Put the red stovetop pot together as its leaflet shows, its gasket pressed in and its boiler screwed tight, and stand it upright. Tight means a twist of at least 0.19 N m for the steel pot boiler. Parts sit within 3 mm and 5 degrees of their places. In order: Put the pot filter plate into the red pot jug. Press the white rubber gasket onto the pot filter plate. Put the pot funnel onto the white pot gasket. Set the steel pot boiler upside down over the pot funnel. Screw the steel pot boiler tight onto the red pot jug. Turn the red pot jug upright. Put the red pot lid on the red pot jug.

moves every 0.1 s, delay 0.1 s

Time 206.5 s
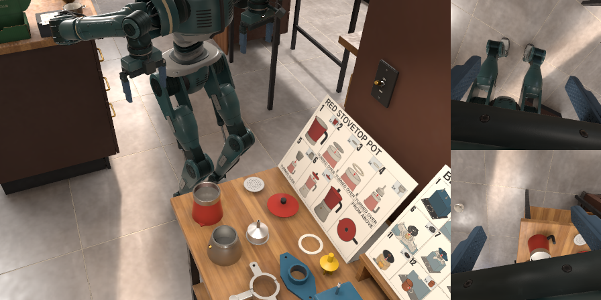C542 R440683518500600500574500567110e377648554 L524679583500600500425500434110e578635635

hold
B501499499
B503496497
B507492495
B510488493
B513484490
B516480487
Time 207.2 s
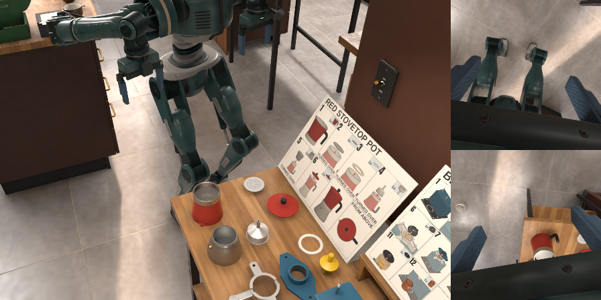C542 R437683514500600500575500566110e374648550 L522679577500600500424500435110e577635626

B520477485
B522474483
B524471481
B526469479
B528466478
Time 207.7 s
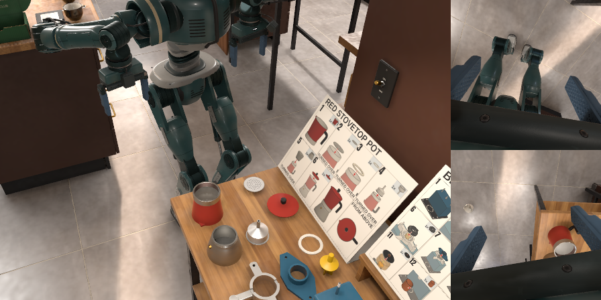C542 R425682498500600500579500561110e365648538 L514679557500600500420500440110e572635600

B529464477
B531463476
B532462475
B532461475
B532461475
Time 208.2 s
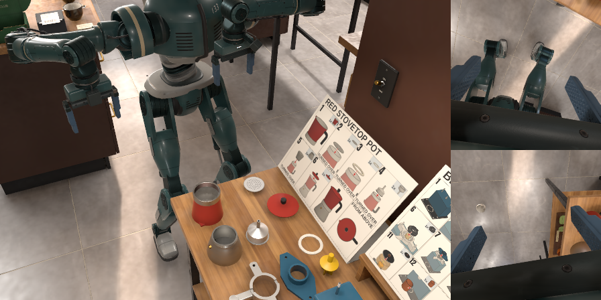C542 R407682477500600500585500553110e350648522 L501679527500600500415500448110e562635565

B532461475
B532461475
B531462475
B529464477
B528466478
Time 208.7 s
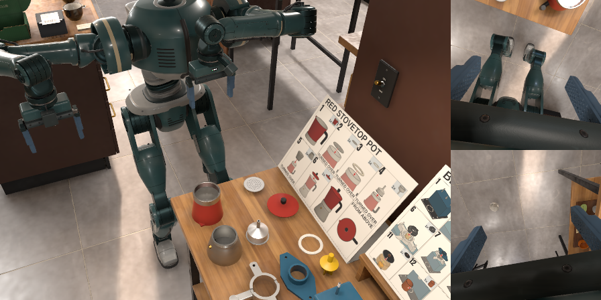C542 R386683457500600500589499545110e333648507 L484679498500600501410500456110e548635530

B526468479
B524471480
B522474483
B520477485
B517480487
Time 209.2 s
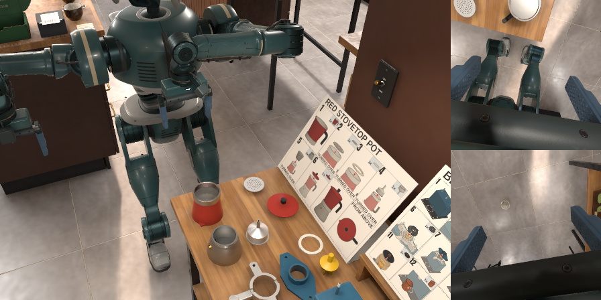C542 R368683443500600500592499539110e320648498 L469679477500600501407500463110e536635506

B514483489
B511487492
B507491494
B504495497
hold
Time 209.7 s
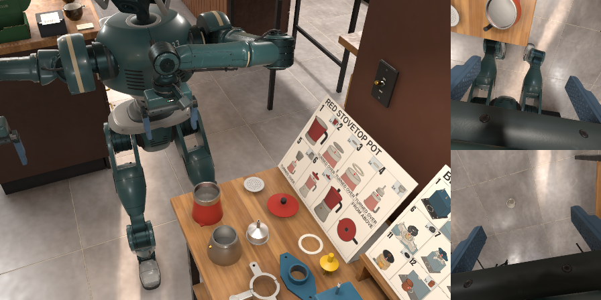C542 R360683437500600500594499535110e314648494 L462679468500600501406500466110e531635496

hold
hold
hold
hold
hold
R503503499500502498500
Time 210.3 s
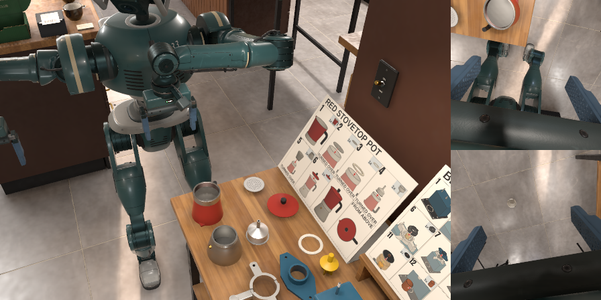C542 R360683437500600500594500535110e315648494 L462679468500600500406500466110e531635496

R508507497501504494500
R515512495502507490500
R523517493504510487500e501518491
R530520491506513484500e502525487
R538522489508516480500
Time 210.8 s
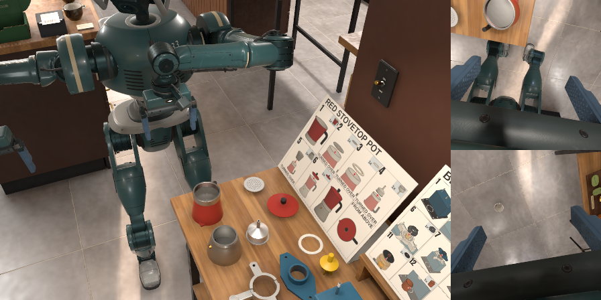C542 R369690434520598505596479520110e315656490 L462679468500600500406500466110e531635496

R546523488511518478500e505526484
R554522488514520478500e509528480
R560519487517521478500e513526478
R565515487520522479500e517523475
R570512488523522480500e521522473
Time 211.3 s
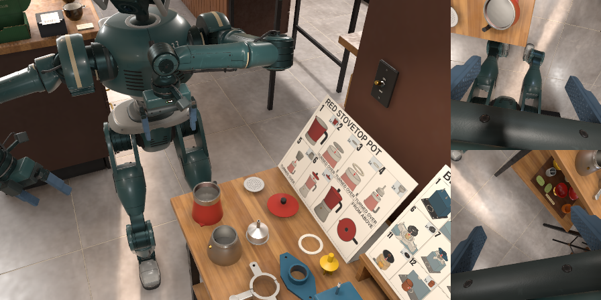C542 R399701428560578515579444474110e321670479 L462679468500600500406500466110e531635496

R572510490526521482500e524520472
R572508492528520485500e527515471
R570506493528518489500e529511472
R567505495528517492500e531509473
R562506497526516495500e531505475
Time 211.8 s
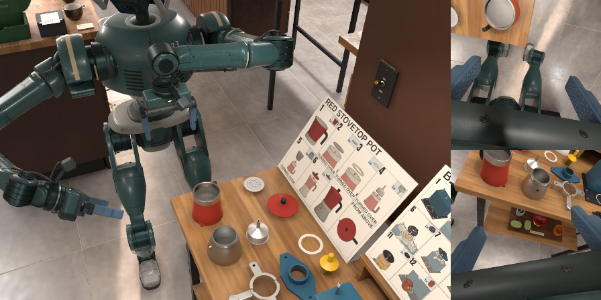C542 R438705423583551522548456424110e337678463 L462679468500600500406500466110e531635496

R556506498524515498500e530499477
R550506498522513500500e528496480
R543507498519512501500e527495482
R535507499516510501500e522494486
R526506499512508502500e517494490
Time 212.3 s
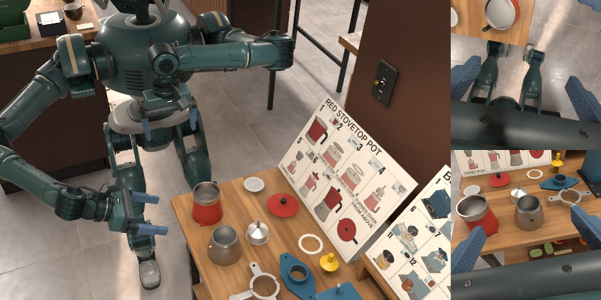C542 R463708423588542521528490404110e352676452 L462679468500600501406500466110e531635496

R519505499509506502500e514494492
R512503499506505501500
R506501499
hold
R500500500
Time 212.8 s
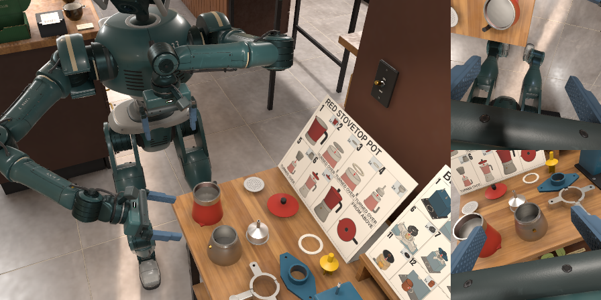C542 R469710422589542519521500402110e356675450 L462679468500600500406500466110e531635496

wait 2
R500507501501500497492 L505505502500500500474
R501515503502500493500 L511511505500499500500
R503527506503500486500 L521520510500498500500
R505536508504500481500 L529528514500498500500
R509543508504500482500 L534533515500498500500
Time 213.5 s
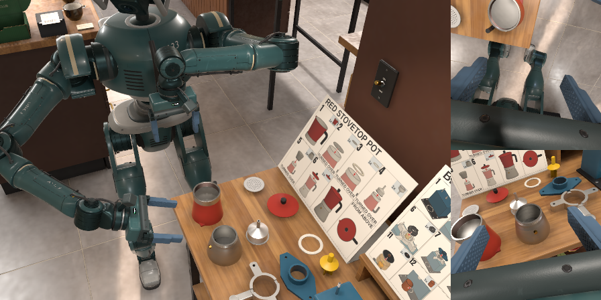C542 R470718424594528520521500402102e357690454 L468685471500600500407500464087e540640500

R513544507503500484500 L536535516500497500500
R516542506503500487500 L536535517500497500500
R516539505502500491500 L536535518500497500500
R513529503501500494500 L536535517500497500500e529518533
R508518502501500496500 L536535517e526516535
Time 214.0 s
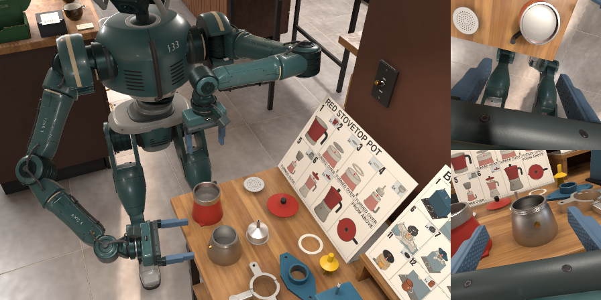C542 R477739427598503522522500402102e372711462 L488704479499600500409499459084e557652515

R504508501 L537535518501498499500
L536535517501497499500
R500500500 L536535517500497500500
L536535517500497500500
L533538516500497499500
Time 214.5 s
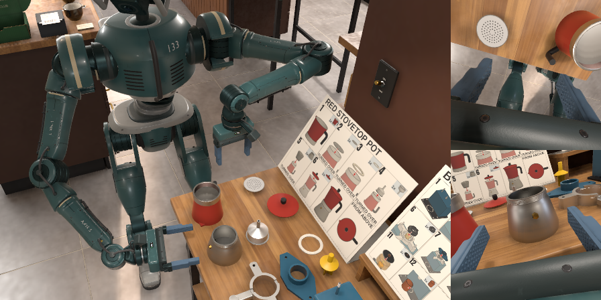C542 R479743427598500522522500402102e375712463 L507723488499600500411500455084e568661536

L528541514500497499500
L523542510500497500500
L518541508500498500500
L512532506
L507520503499499500500
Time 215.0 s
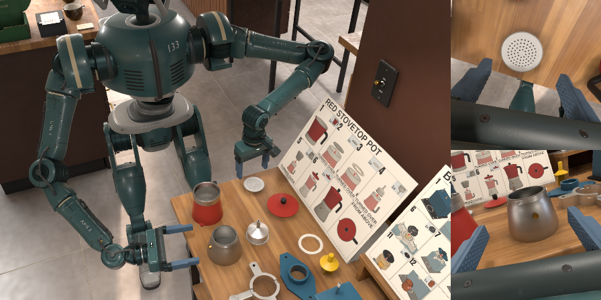C542 R479743427598500522522500402102e375712463 L520745494500600501413500451084e570669546

L503509501
Le500497499
L500500500
hold
L499502500
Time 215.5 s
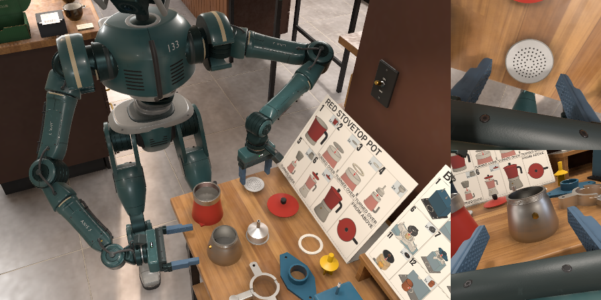C542 R479742427598500522522500402102e375712463 L521749495500600500413499450084e570669547

L499509497
L498516495
L498516496
L500513499
L500507500
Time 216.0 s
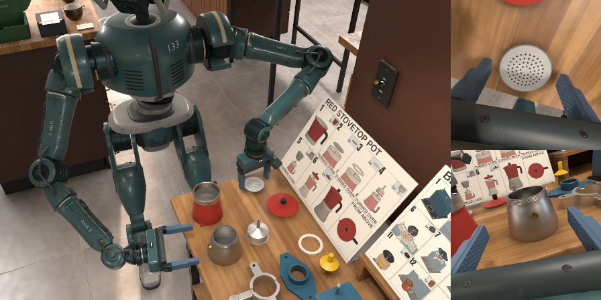C542 R479743427598500522522500402102e375712463 L521755493500600500413500450084e569672544

hold
hold
L501500501500500499460
L501500500500500499460
L500500500500500500460
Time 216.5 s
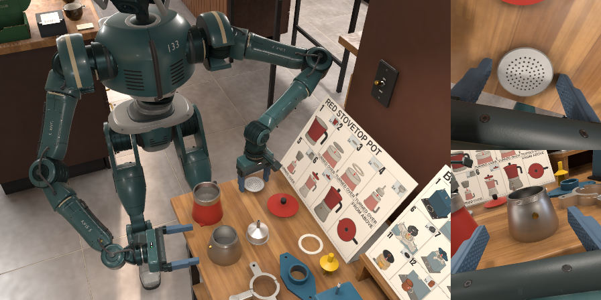C542 R479743427598500522522500402102e375712463 L521756493500600500413500450079e569672543

L500500500500500500460
L500500500500500500490
L500500500500500500490
L500500500500500500490
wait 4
L500492500
L499482499
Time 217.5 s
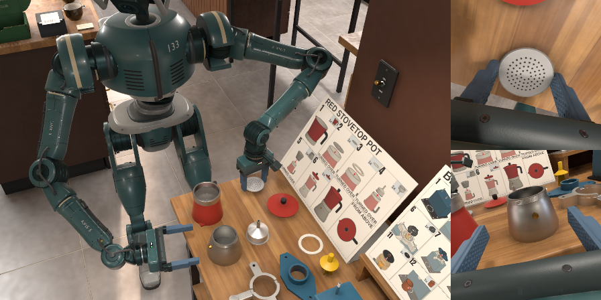C542 R479743427598500522522500402102e375712463 L521756493500600500413500450067e569672544

L494472496
L488464491
L480461484
L473462479
L468466476501499501500e488488460
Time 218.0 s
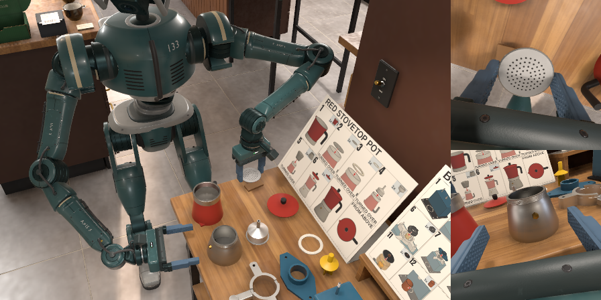C542 R479742427598500522522500402102e375712463 L514738488501600500413500450067e568666536

L466469474e485487458
L464477472500500500500e481489456
L462486471
L461494469
L462498470
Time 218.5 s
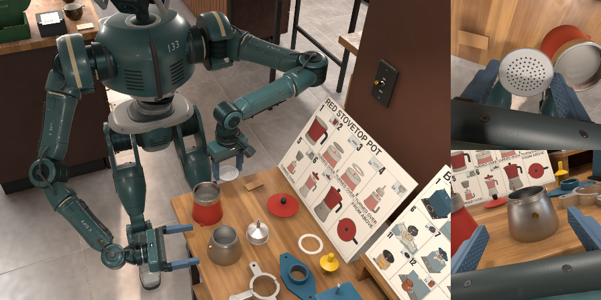C542 R479743427598500522522500402102e375712463 L495726474500600501414501450067e556662512

L472501478
L482501486
L492501494
L498500498
hold
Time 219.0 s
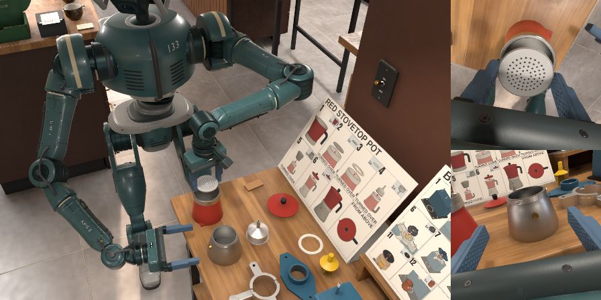C542 R479743427598500522522500402102e375712463 L484726466500600500414500450067e548663504

hold
hold
L499506500
L499511499
L499512499
L500510500
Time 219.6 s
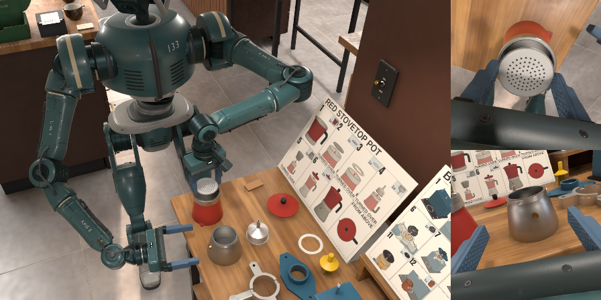C542 R479743427598500522522500402102e375712463 L483729465500600500414500450067e548665503

L500508500
L500506500
hold
L500500500500500500510
hold
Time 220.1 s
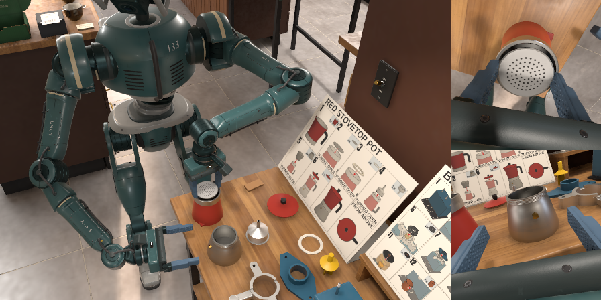C542 R479743427598500522522500402102e375712463 L483732465500600500413500450068e548666503

hold
hold
hold
hold
L510493496500499500460
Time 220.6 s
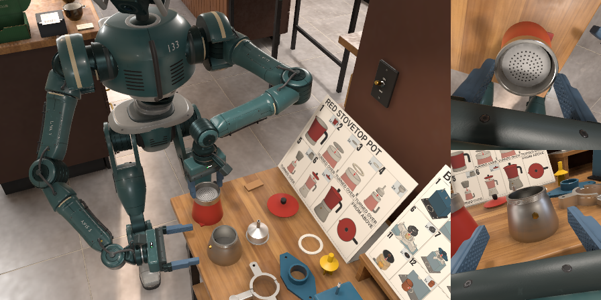C542 R479743427598500522522500402102e375712463 L483732465500600500413500450077e548666503

L522488492500499500460
L535493488500500500460
L544502484500500500460
L549505482500500500460
L550505482500500500467
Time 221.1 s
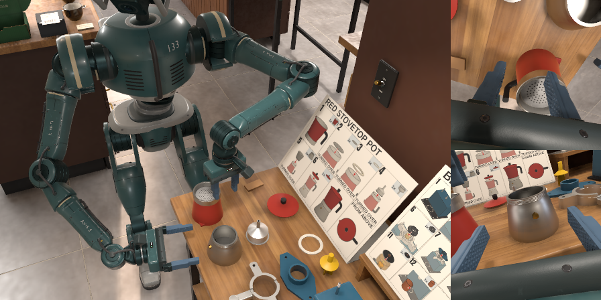C542 R479743427598500522522500402102e375712463 L502730458500600500414500449041e555664511

L550505482
L550506482
L550506482
L549505482500499499500
L549507482
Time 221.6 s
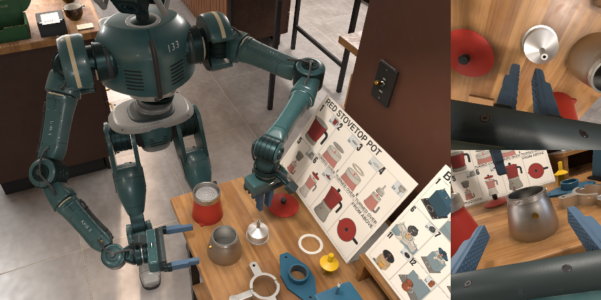C542 R479742427598500522522500402102e375712463 L529733447500600501414500449017e559666516

L546511483
L544518484
L541525485
L536530487499499500500
L531532488
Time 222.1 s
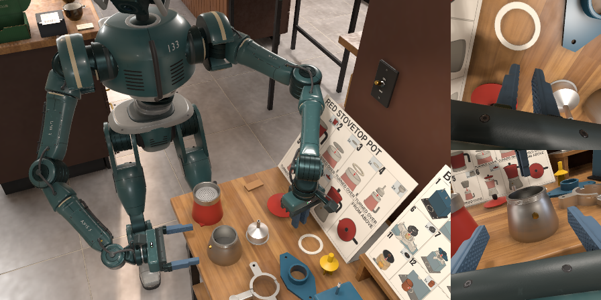C542 R479743427598500522522500402102e375712463 L552744439499600500415500448017e555672512

L522525491
L513516494
L506507497
L502502499500500499500
hold
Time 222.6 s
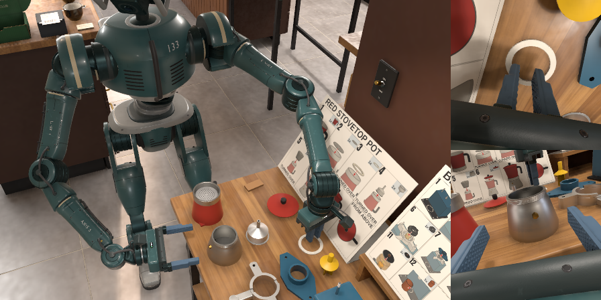C542 R479743427598500522522500402102e375712463 L559752436500600500415500448017e551676508

hold
L497507497
L496514495
L496515496
L499511499500500500518
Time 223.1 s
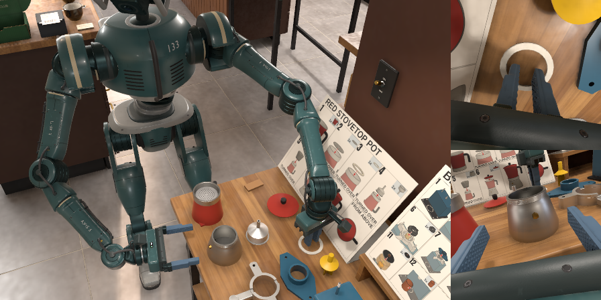C542 R479743427598500522522500402102e375712463 L558756435500600500415500448017e548678506

L500506500
hold
hold
L500500500
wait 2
L500495500
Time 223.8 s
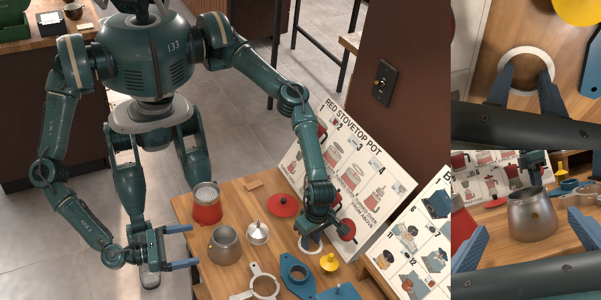C542 R479743427598500522522500402102e375712463 L558758435500600500415500448032e547679505

L500488500
L500478500
L499471501
L493468503
L485471506
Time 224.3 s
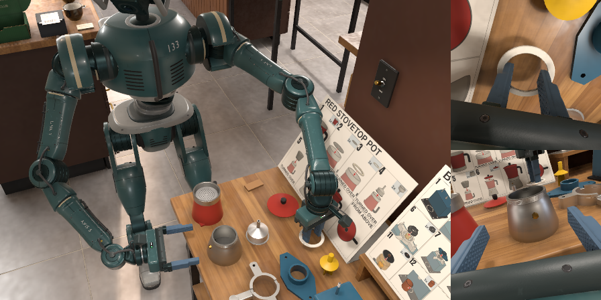C542 R479743427598500522522500402102e375712463 L557746435500600500415500448032e552673508

L474476510e513483512
L464481514
L458484516
L455486517
L453487518500501501500
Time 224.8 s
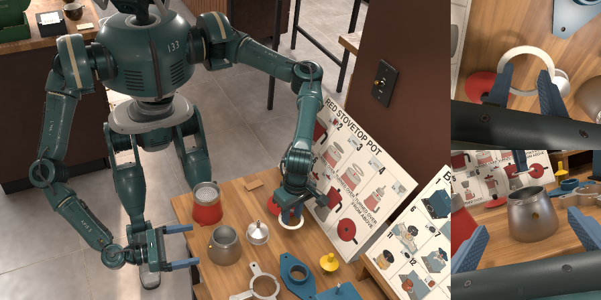C542 R479742427598500522522500402102e375712463 L538735443501600500415500448032e558666515

L453487518
L453486517
L453487518
L453488518
L453490517
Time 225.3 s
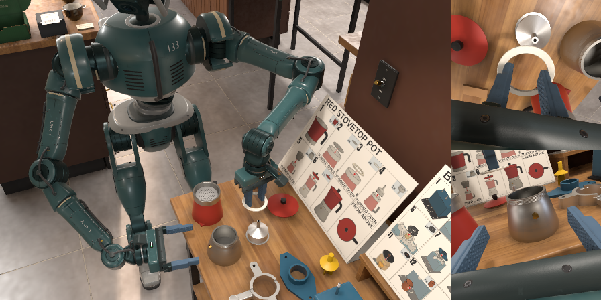C542 R479743427598500522522500402102e375712463 L513727453500600499414500448032e557663514

L453494517501501500500
L453497518e488495484
L454499518
L458500516
L469501512
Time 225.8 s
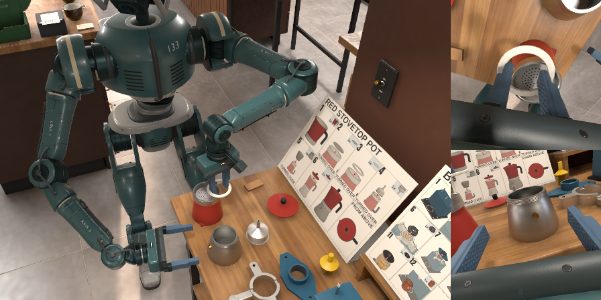C542 R479742427598500522522500402102e375712463 L488726463501600500414501449032e550662505

L481501507
L491500503
L497500501
hold
hold
hold
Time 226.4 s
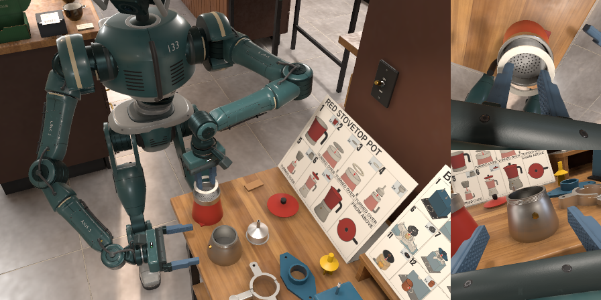C542 R479742427598500522522500402102e375712463 L483726465500600500414500449032e548662503

L501507500
L501513500
L501516500
L501516500
L500515500
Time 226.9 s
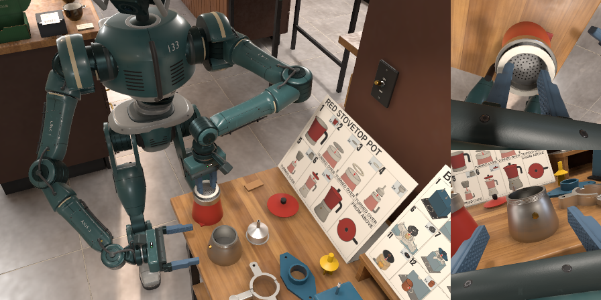C542 R479743427598500522522500402102e375712463 L483732465500600500414501449032e548665503

L500514500
L500513500
L500511500
L500511500
L501513500
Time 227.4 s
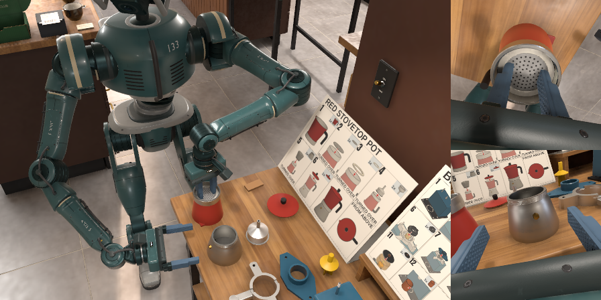C542 R479742428598500522522500402102e375712463 L483736465500600500414500449032e547668503

L501513500
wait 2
L501510500
L501508500
L501503500
L501499500
L500496500
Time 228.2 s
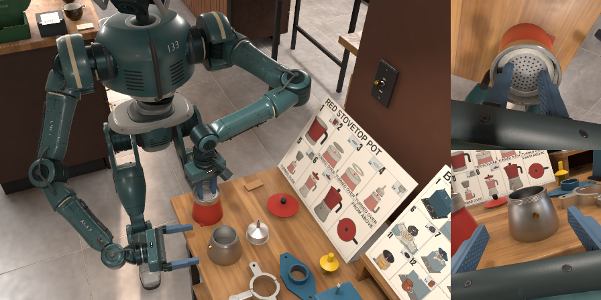C542 R479743427598500522522500402102e374712463 L483736465500600500414500449032e547668503

R500500500 L500494500
hold
hold
hold
L500500500
L500502500
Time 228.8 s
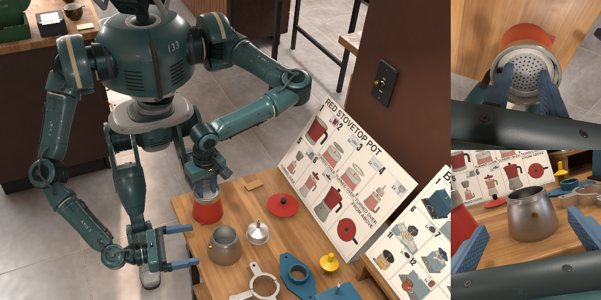C542 R479743427598500522522500402102e375712463 L483735465500600500414500449032e547667503

L500503500
L500503500
hold
hold
L500500500500501500490
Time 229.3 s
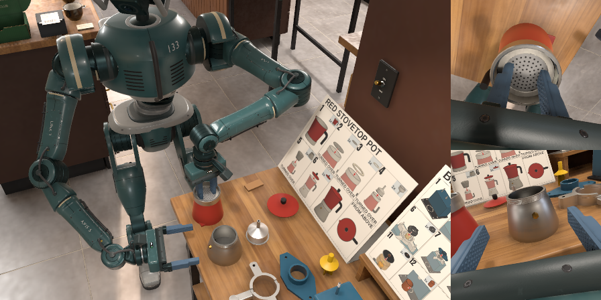C542 R479743427598500522522500402102e375712463 L483736465500600500414500449032e547668503

L500500500500501500490
L500500500500500500494
L500500500500500500503
hold
hold
L501488500
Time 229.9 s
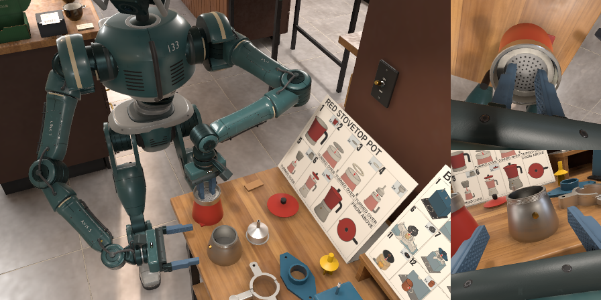C542 R479743427598500522522500402102e375712463 L483736465500600500413500450025e547668503

L503477499500500500507
L516480492
L529489484
L539497479500499500500
L543501478
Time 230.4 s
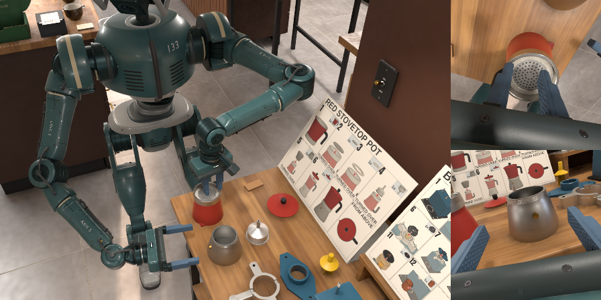C542 R479743427598500522522500402102e375712463 L492729460500600500414500450032e552664507

L544503477
L543505477
L541511479
L537517481
L528520486
